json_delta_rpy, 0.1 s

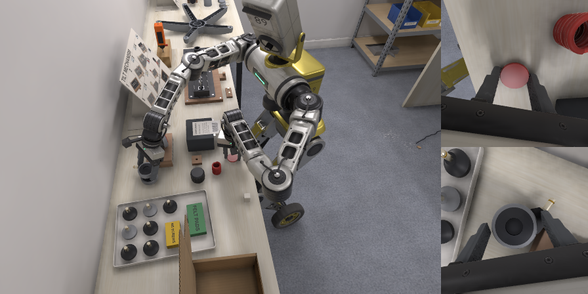R 611 88 60, 36 11 -93, 31 -95 1, 80. L 280 126 14, 0 0 -100, 82 -58 0, 43. Base. Camera 575 766 893, -23 -61 -76, -92 38 -3

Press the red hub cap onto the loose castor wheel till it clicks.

{"left": {"grip": 0.30}}
